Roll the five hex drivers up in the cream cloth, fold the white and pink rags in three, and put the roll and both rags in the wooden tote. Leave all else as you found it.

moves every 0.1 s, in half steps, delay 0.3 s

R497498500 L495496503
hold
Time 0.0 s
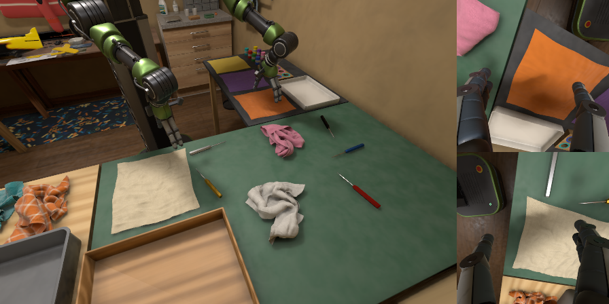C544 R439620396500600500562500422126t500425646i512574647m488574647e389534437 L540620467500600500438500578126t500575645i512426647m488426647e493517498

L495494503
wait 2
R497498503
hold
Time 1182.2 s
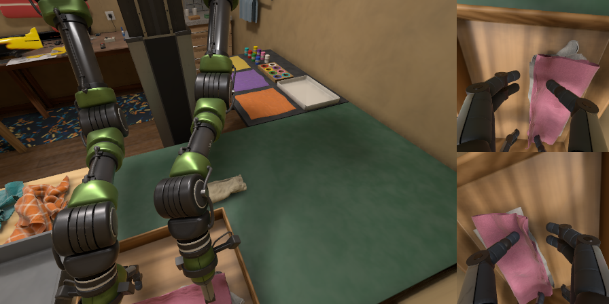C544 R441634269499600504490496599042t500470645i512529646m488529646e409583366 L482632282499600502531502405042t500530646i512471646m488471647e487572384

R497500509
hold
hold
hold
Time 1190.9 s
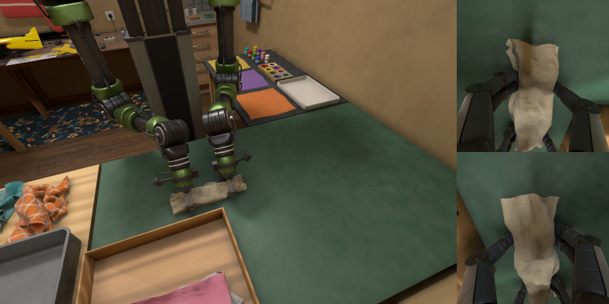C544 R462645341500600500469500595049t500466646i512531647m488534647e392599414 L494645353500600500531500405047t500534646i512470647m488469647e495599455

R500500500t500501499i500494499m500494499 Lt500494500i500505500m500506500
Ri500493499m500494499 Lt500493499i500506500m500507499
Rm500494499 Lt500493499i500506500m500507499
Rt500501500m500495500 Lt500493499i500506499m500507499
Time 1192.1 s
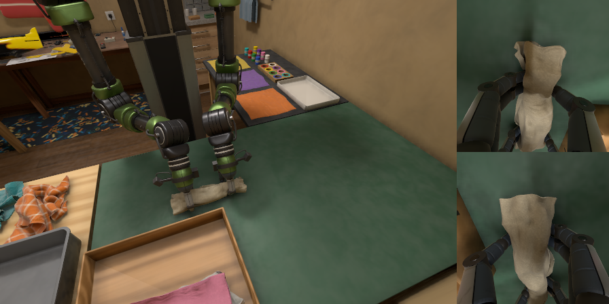C544 R462645341500600500469500595043t500463646i512524648m488524647e392599413 L494645353500600500531500405024t500525646i512484647m488483647e495599455

Rt500501500i500492499 Li500505500m500507500
Rt500500499i500492499m500493499 Li500506500m500508499
Ri500492499m500498499 Li500507500m500508499
Rt500500499i500492499 Li500507499m500508498
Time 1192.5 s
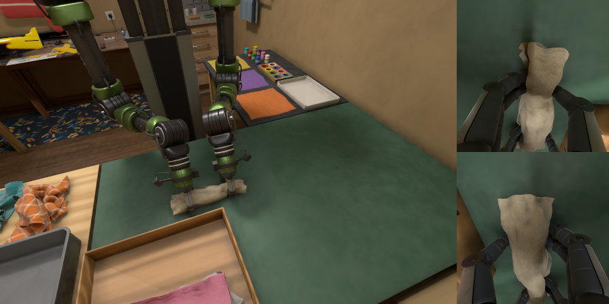C544 R462645341500600500469500595043t500460646i512520648m488521648e392599413 L494645353500600500531500405019t500525646i512490647m488488648e495599455

Ri500492499 Li500507499m500508499
Ri500491498 Lt500493498i500505497m500506497
Rt500501500i500491498 Lt500488497i500508496m500509496
Rt500501501i500491499 Lt500484495i500510495m500512494
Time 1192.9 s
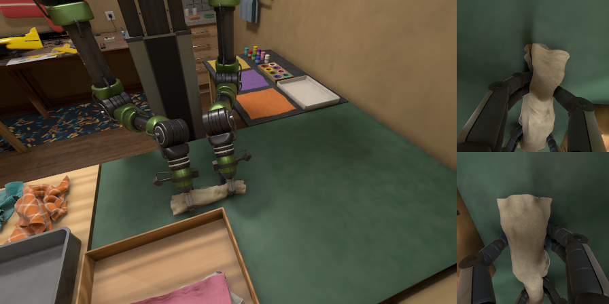C544 R462644341500600500469500595044t500458645i512518648m488519647e392599413 L494645353500600500531500405014t500526646i512496648m488493648e495599454

Ri500494499 Li500510495
Rt500506500i500493497m500496499
Rt500512498i500489495m500492497
Rt500517497i500486494m500490496
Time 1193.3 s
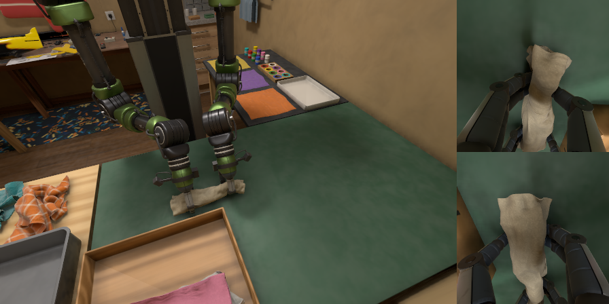C544 R462644341500600501469499595045t500455646i512516649m488519647e392599413 L494645353500600500531500405007t500521645i512498646m488496647e495599455

Rt500516498
Ri500487495
Rt500510499i500491498m500493499
Ri500491499m500493500
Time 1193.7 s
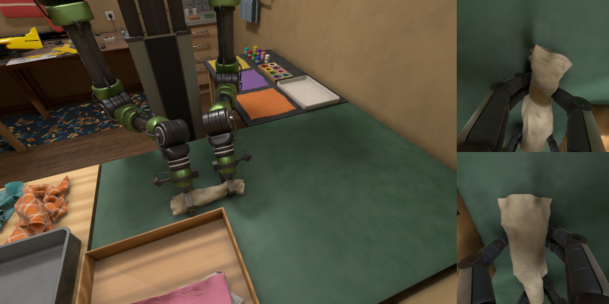C544 R462645341500600501469499595032t500463645i512511646m488513645e392599413 L494645353500600501531501405004t500519644i512499646m488497646e495599454

Rt500508498i500491498
Rt500508499i500491498m500493499
Rt500509498i500491497m500493498
Rt500510498i500491497m500493498
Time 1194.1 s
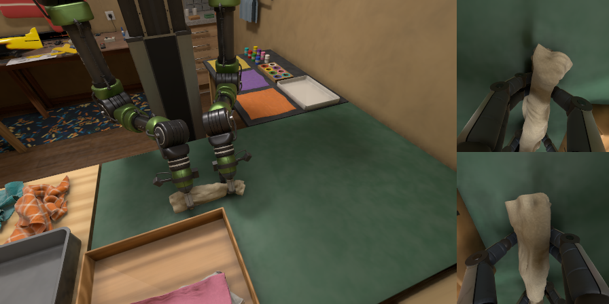C544 R462645341500600500469500595018t500470644i512504645m488507644e392599413 L494645353500600500531500405004t500519644i512499646m488497646e495599455

Ri500490497m500493498
Rt500509498
Rt500509498i500490496m500494498
Rm500494498
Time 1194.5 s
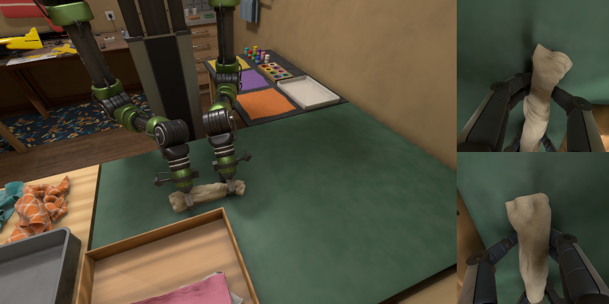C544 R462645341500600500469500595013t500473644i512502645m488503644e392599413 L494645353500600500531500405004t500519644i512499646m488497646e495599455

Rt500510498i500490495
hold
hold
Rm500494498
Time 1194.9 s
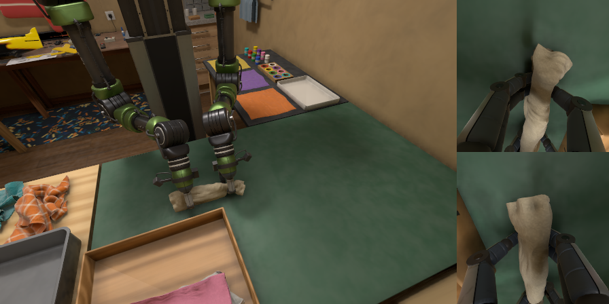C544 R462645341500600500469500595011t500473644i512501646m488502644e392599413 L494645353500600500531500405004t500519644i512499646m488497646e495599455

hold
Ri500489496
Rt500510498m500494497
Ri500489495
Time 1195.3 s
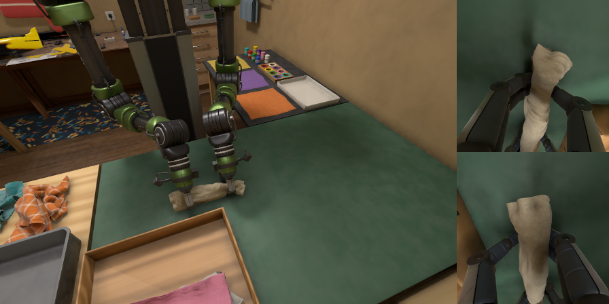C544 R462645341500600500469500595011t500473644i512501646m488502645e392599413 L494645353500600500531500405004t500519644i512499646m488497646e495599455

Rt500511498
Rm500494497
hold
hold
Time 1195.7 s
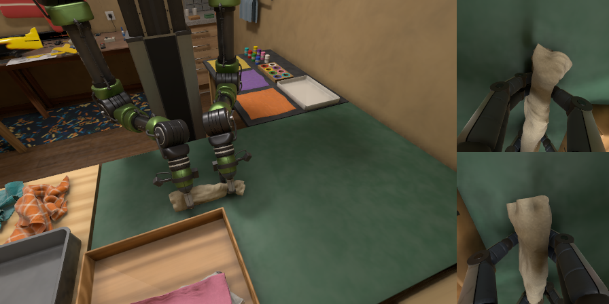C544 R462645341500600500469500595011t500473644i512500647m488501645e392599413 L494645353500600500531500405004t500519644i512499646m488497646e495599455

hold
hold
hold
hold
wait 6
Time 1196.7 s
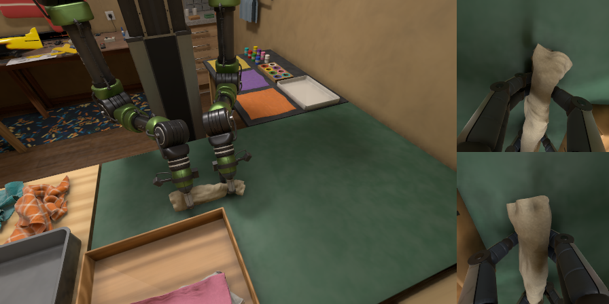C544 R462645341500600500469500595010t500473644i512500646m488501645e392599413 L494645353500600500531500405004t500519644i512499646m488497646e495599455

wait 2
R499496502
R499494502 L499496502
R499492502 L499492502
R499488502 L499488502
R499486502m500493497 L500486500
R499486502 L500486500
R499486502 L499486502
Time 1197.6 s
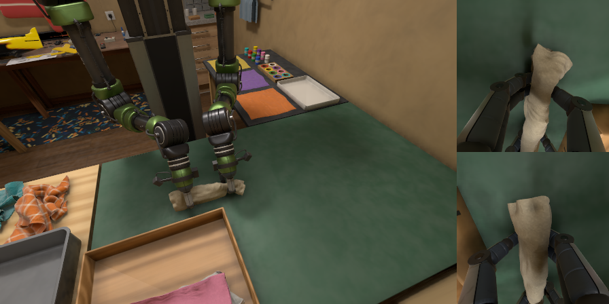C544 R462644341500600500469500595010t500474644i512500646m488501645e392599413 L494644353500600500531500405004t500519644i512499646m488497646e495599455

R499484502t500511497 L499486502
R500484500 L499486502
R500484500 L500486500
R499486502 L500486500
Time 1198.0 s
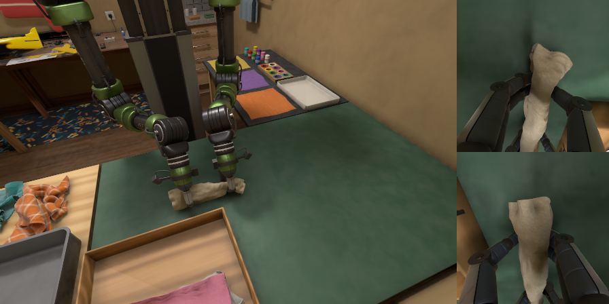C544 R462642341500600500469500595009t500474644i512500646m488501645e392599413 L494642353500600500531500405004t500519644i512499646m488497646e495599454

R499486502 L499486502
R499486502 L499486502
R499486502 L497486501
R499488502 L497488501
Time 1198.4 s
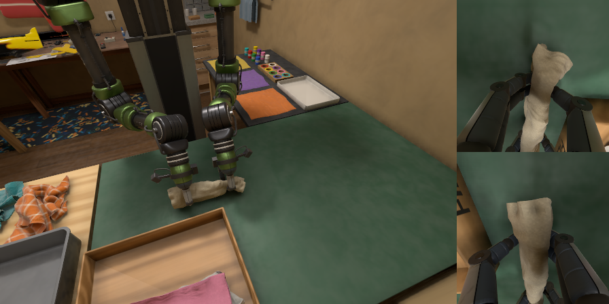C544 R462640341500600500469500595008t500475644i512499646m488501645e392599413 L494640353500600500531500405004t500519644i512499646m488497646e495599454

R499490502 L497490501
R499492502i500494497
Rt500507498m500495498
hold
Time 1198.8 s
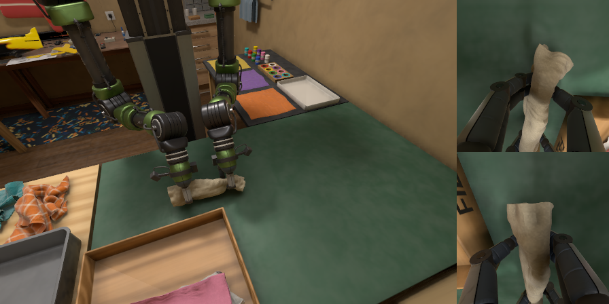C544 R462638341500600500469500595001t500479643i512495644m488499644e393599413 L494638353500600500531500405004t500519644i512499646m488497646e495599454

hold
Rm500494498
hold
hold
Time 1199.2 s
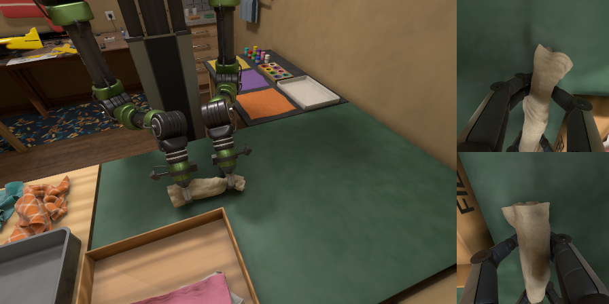C544 R462638341500600500469500595001t500479643i512495644m488498644e393599413 L494638353500600500531500405004t500519644i512499646m488497646e495599453

hold
Rt500507498
R499496502t500499502i500503502m500501501 L500496500
R499492502t500503500i500499500m500498499 L500492500
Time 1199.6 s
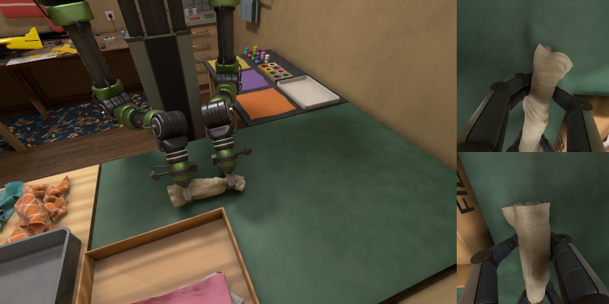C544 R462638341500600500469500595000t500479643i512495644m488498645e393599413 L494638353500600500531500405004t500519644i512499646m488497646e495599453

R500488500t500509498i500495498m500493497 L500486500
R498482499t500511497i500494497m500492496 L498482499
R498478499t500510497 L498478499
R498474499m500493497 L496476499
R498474499 L496474499
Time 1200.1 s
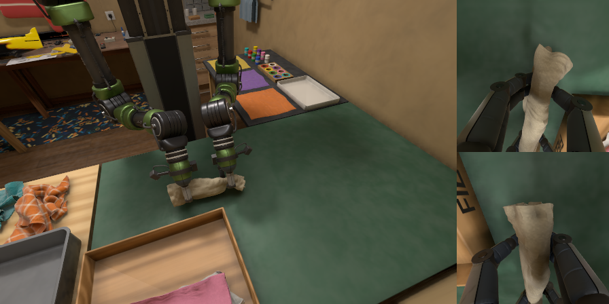C544 R462637341500600500469500595001t500479644i512496645m488498645e393599413 L494637352500600500531500405004t500519644i512499646m488497646e495599453

R498474499 L496474499
R496474499t500509497 L498474499
R496474499t500498501i500504502m500502501 L498474499t500491497
R499472497t500502500i500501500m500499500 L498474499
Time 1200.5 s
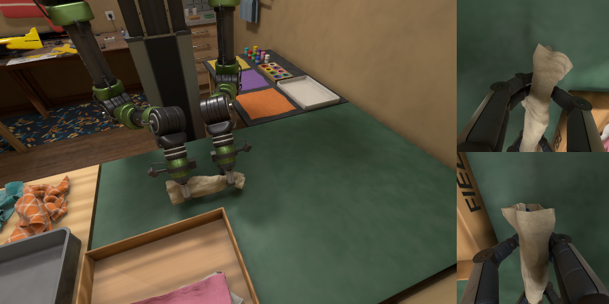C544 R462633340500600500469500595000t500481644i512495645m488497645e394599412 L493633352500600500531500405002t500518644i512499646m488499646e495599452

R499474497t500508498i500496498m500495498 L496474499
R498474499t500511496i500493496m500492496 L496474499
R496474499 L496474499
R496474499 L498474499
